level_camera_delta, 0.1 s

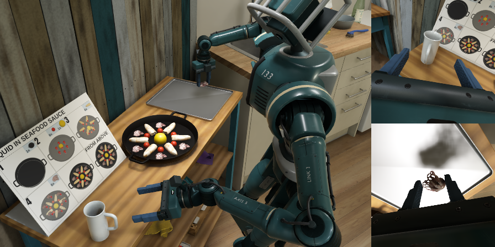R 84 787 1521, 0 100 0, 87 0 49, 46. L -138 736 669, -97 25 2, 2 -1 100, 94. Base. Camera 871, 0 56 83, 100 1 0

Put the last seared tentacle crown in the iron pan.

R484493452500537500493 L500500500 B500500500
